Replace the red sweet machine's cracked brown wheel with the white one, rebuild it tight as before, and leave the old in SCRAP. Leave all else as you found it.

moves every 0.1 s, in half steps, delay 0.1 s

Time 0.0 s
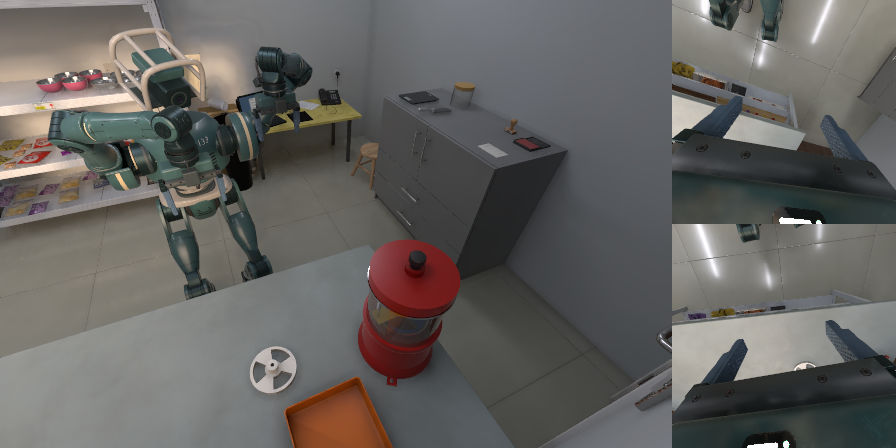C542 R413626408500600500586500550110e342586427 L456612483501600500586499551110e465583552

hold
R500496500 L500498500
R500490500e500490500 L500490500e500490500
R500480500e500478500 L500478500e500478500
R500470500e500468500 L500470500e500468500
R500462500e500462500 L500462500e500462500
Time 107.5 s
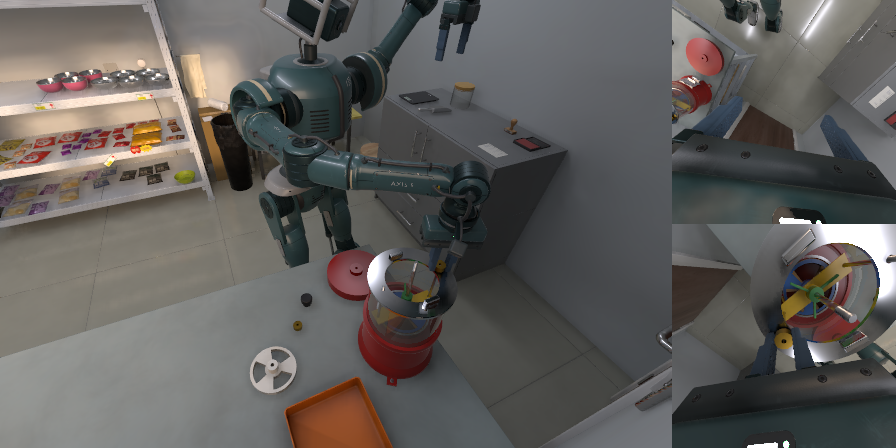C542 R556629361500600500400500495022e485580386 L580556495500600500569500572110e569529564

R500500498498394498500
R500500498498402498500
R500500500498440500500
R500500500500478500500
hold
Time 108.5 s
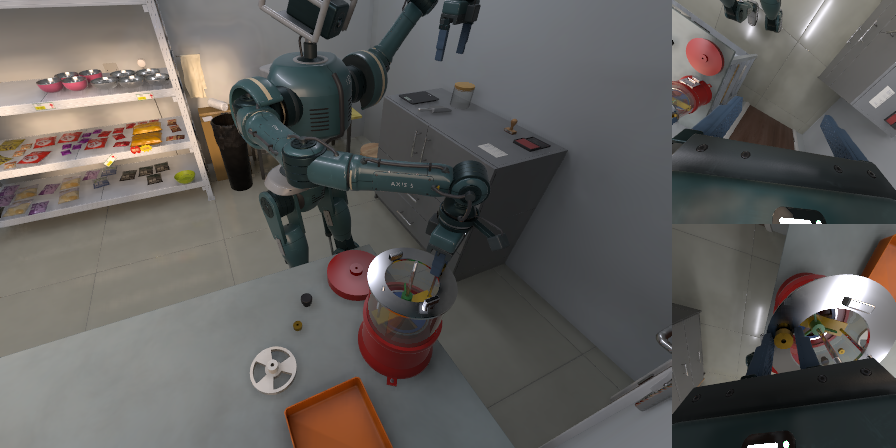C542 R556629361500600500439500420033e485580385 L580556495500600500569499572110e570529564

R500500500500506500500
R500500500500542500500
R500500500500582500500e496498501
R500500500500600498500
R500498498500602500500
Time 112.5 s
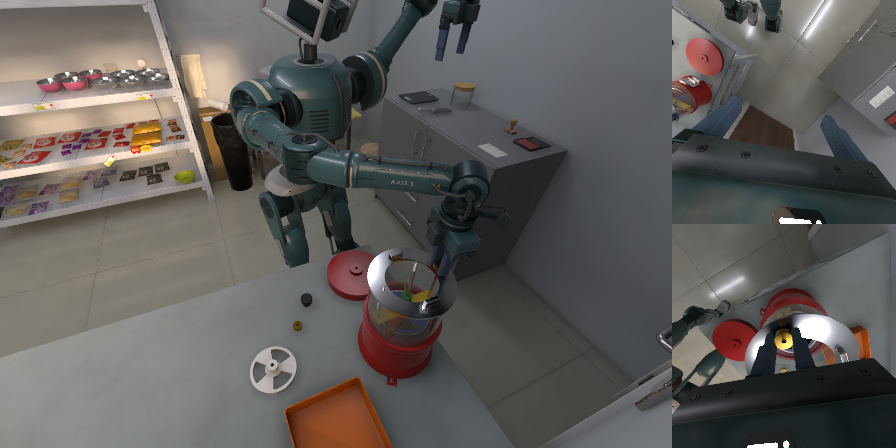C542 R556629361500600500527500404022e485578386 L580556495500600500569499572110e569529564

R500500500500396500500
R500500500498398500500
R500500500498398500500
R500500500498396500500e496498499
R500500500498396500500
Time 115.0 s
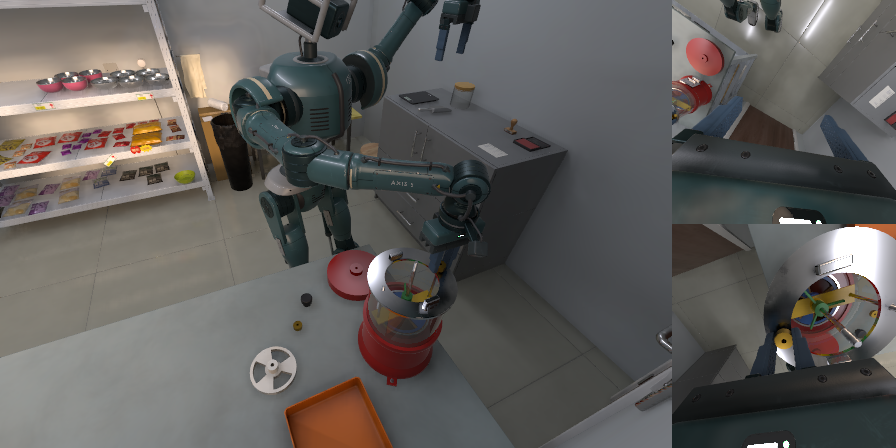C542 R556629361500600500410500456022e485579386 L580556495500600500569499572110e570528564

R500500500500440500500
R500500500500480500500
hold
hold
R500500500500500500511
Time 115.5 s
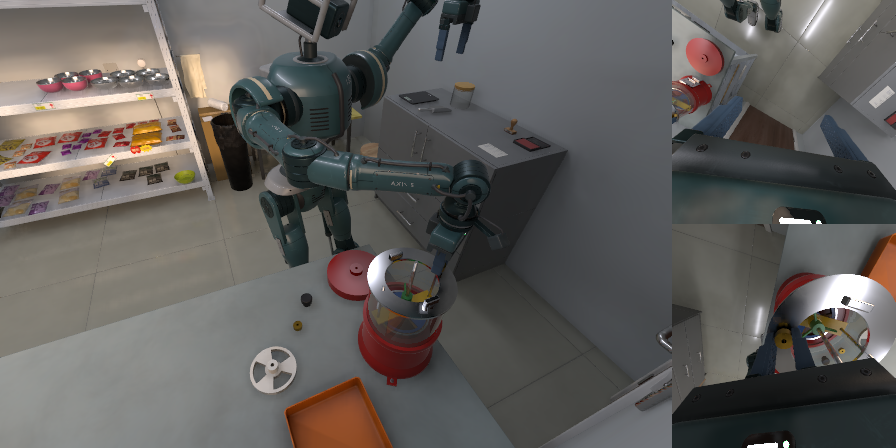C542 R556629361500600500439500421022e485580386 L580556495500600500569499572110e570529564

hold
hold
hold
R500500500500524500500
R500500500500564500500e496494501
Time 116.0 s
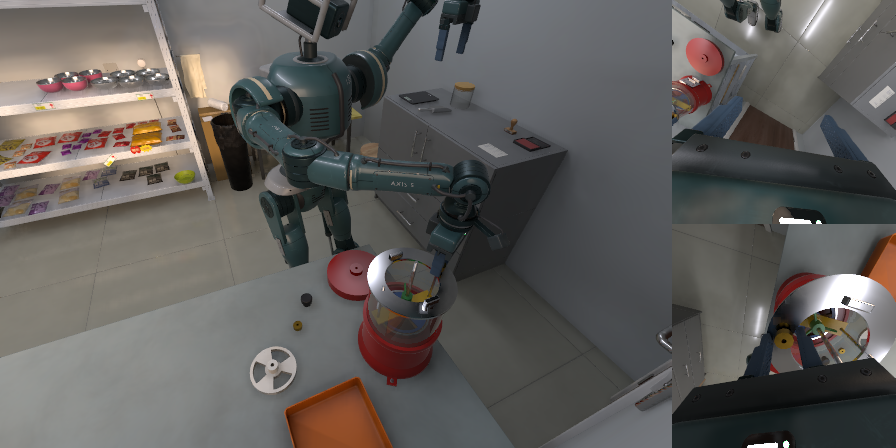C542 R556629361500600500437500422033e485580386 L580556495500600500569499572110e570529564

R500500500500592500500
R500500498500602500500
R500502500500604500500
R500502500500604500500e498496500
R500500500500602500500
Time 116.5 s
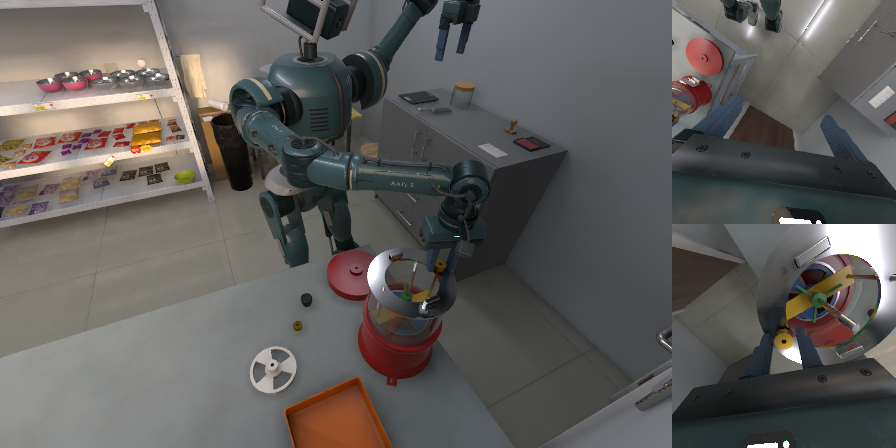C542 R556629361500600500400500500033e485580386 L580556495500600500569499572110e569529564

R500498500500604500500
R500500500500604500500
R500500500500604498500e500496498
R500500500502604498500
R500500500502604500500
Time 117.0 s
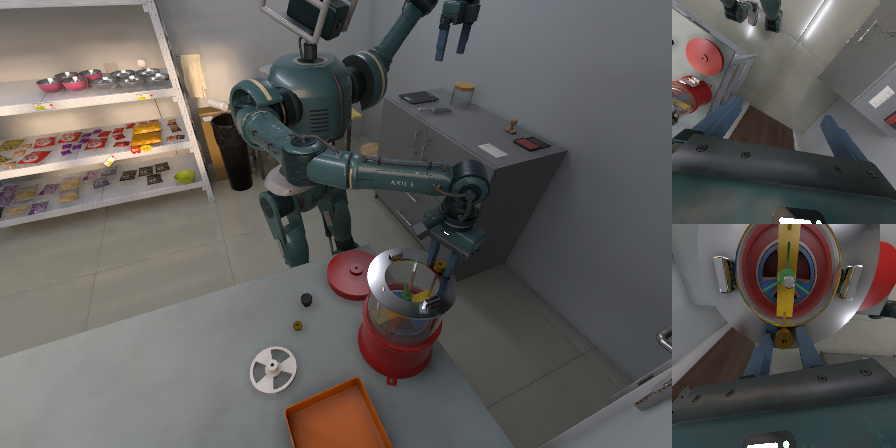C542 R556629361501600499444501583033e485579385 L580556495500600500569499572110e569529564

R500500500500604500500
R500500500500602500500e502494500
R498500500502604500500
R500500500502604500500
R500500500500602500500
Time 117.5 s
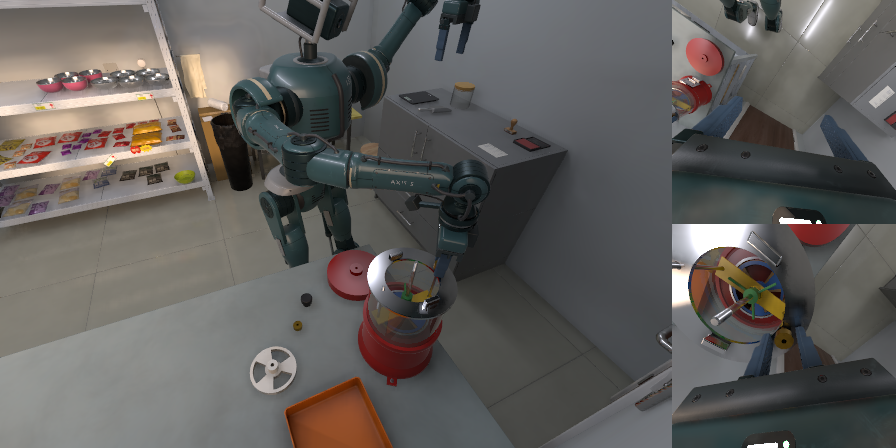C542 R556629361500600500539500592033e485578385 L580556495500600500569499572110e569529564

R500500500500602500500
R500500500500602500500e496498501
R500500500502604500500
R500500500502602498500e496494499
R500502500500602500500
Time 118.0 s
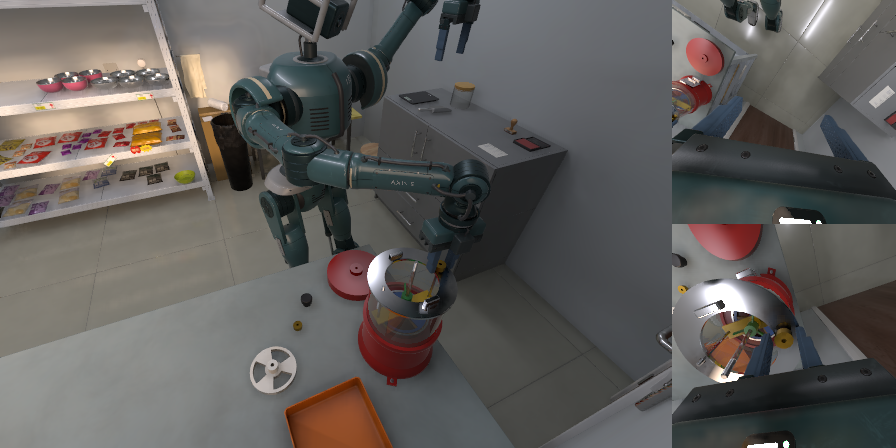C542 R556629361500600500598500520033e485579386 L580556495500600500569499572110e570528564

R500498500500604500500
R500498500500604500500
R500500500500602500500e496498501
R500500500500604500500
R500500500502602500500
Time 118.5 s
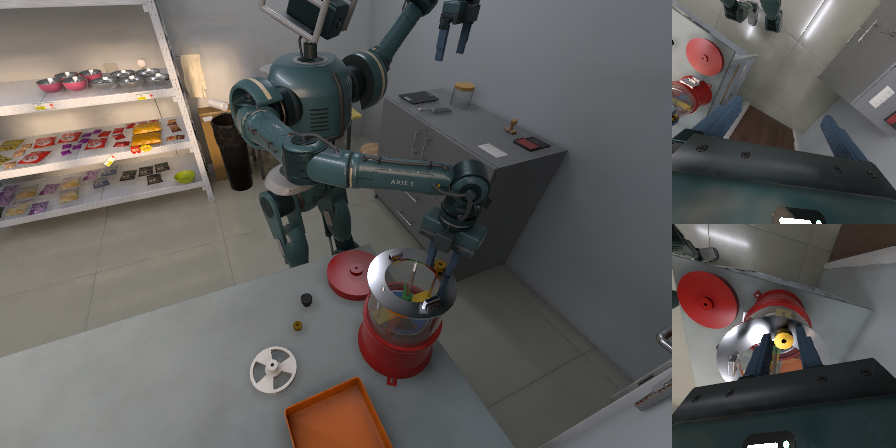C542 R556629361500600499571500429033e485578386 L580556495500600500569499572110e569529564

R500502500502602498500e498496498
R500502500500580500500
R500498500500540500500
hold
R500500500
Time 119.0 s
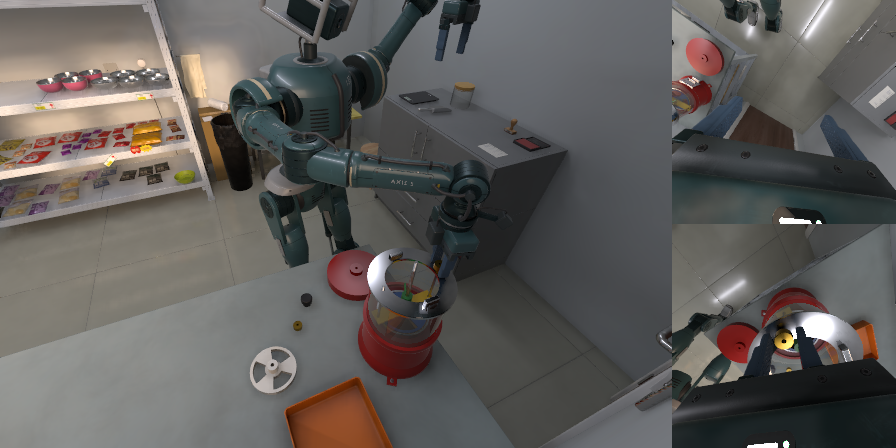C542 R556629361500600500512500401033e485578386 L580556495500600500569499572110e569529564

R500500500500500500467
hold
hold
hold
R500500500500476500500
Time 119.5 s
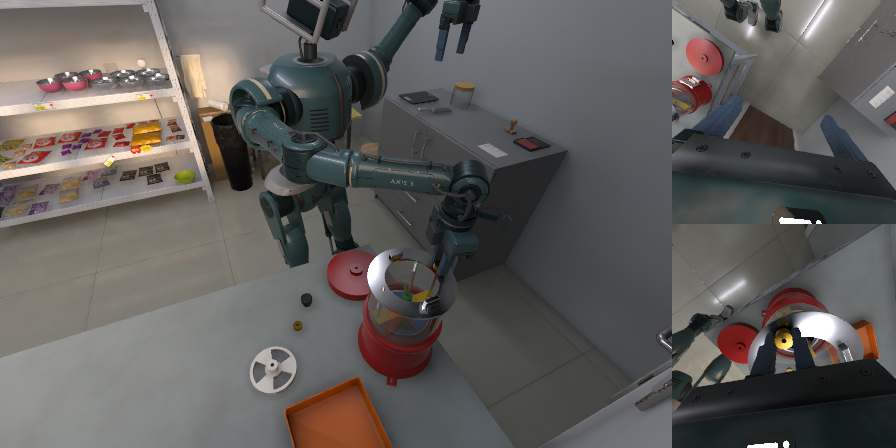C542 R556629361500600500512500401022e485578386 L580556495500600500569499572110e569529564

R500500500498434500500
R500500500498406500500
R500500500498398500500
R500500500498398500500e500496500
R500500500498396500500
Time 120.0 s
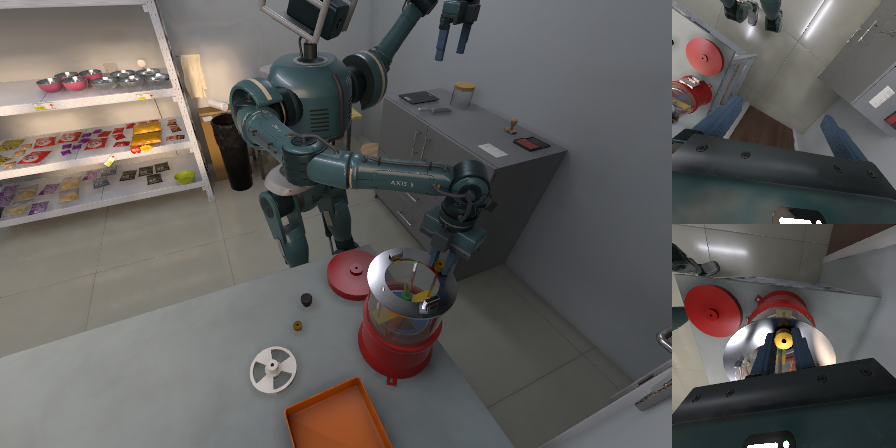C542 R556629361500600500574500433022e485579386 L580556495500600500569499572110e569529564

R500500500498396500500
R500500500498396500500
R500500500498396500500e498496500
R500500500498396498500
R500500500498396498500
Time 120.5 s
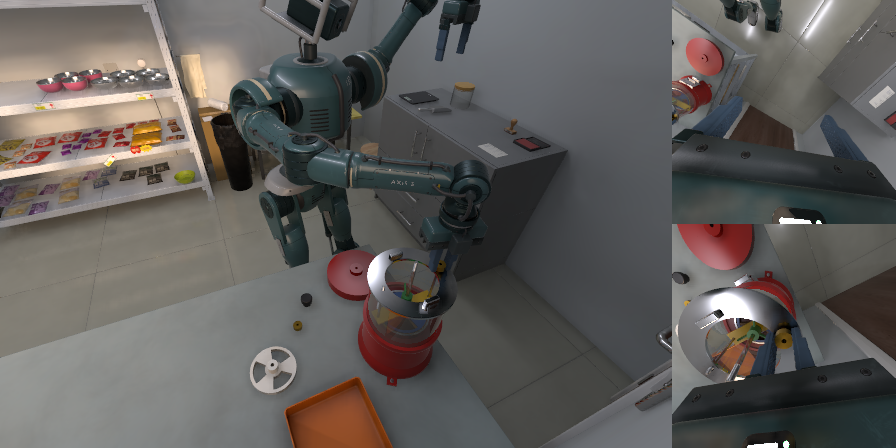C542 R556629361500600500597500526022e485578386 L580556495500600500569499572110e569529564

R500500500498398500500
R500500500498396500500
R500500500498396500500e498494500
R500500500498396500500
R500500500498396500500
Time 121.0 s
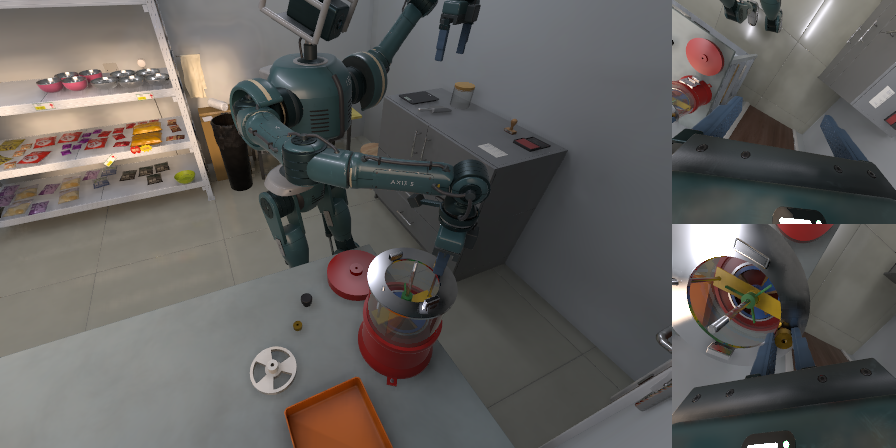C542 R556629361500600500533500595022e485578386 L580556495500600500569499572110e569529564

R500500500498398500500
R500500500498398500500
R500500500498396500500e500498500
R500500500498396500500
R500500500498396500500
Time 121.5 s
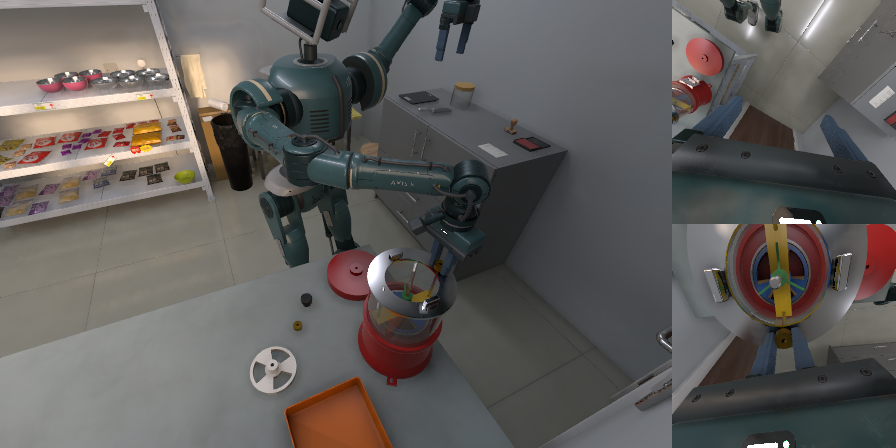C542 R556629361500600500440500580022e485579386 L580556495500600500569499572110e569529564

R500500500498396498500
R500500500498394498500e497494496
R500500500498396498500
R500500500498398498500
R500500500498396500500
